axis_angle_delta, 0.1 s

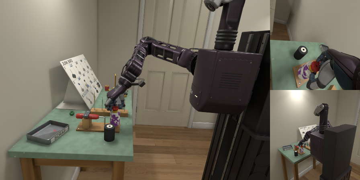R 439 -43 93, -1 0 -100, 78 63 -1, 22, tips 14 16 91, 13 63 91, 6 37 62, -8 34 55, -18 33 50. Base. Camera 338 602 400, 3 -95 -30, -100 -5 7

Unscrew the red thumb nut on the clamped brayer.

position: 0.1 0.2 0.1; rotation: 0.00 -0.01 -1.00 30.8; gripper: 2.2; thumb: -0.1 -0.1 0.0; index: 0.0 0.1 0.0; middle: 0.0 -0.1 0.1; ring: 0.0 0.0 0.0; little: 0.0 0.0 0.0
